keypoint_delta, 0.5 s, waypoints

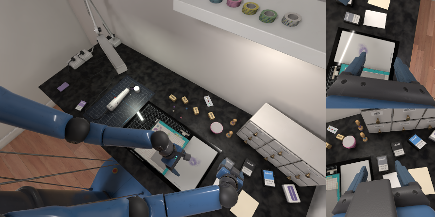R 275 812 109, 42 76 49, 76 0 -65, 76. L 39 795 122, 40 87 -29, -59 0 -81, 76. Camera 985, -5 88 48, 100 6 0

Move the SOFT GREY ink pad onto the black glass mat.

R501627499501497501501497502 L499620494504499498500501501
